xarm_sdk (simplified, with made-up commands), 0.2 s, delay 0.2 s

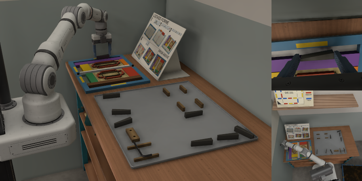R 496 590 51, -1 0 -100, 100 -3 0, 79. Base. Camera -35 -1199 692, 35 83 -43, 92 -39 -1
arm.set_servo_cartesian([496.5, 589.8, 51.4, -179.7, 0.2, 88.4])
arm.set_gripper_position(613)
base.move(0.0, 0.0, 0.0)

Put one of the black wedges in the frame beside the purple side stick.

arm.set_servo_cartesian([496.6, 590.2, 34.8, -179.7, 0.2, 88.4])
arm.set_gripper_position(566)
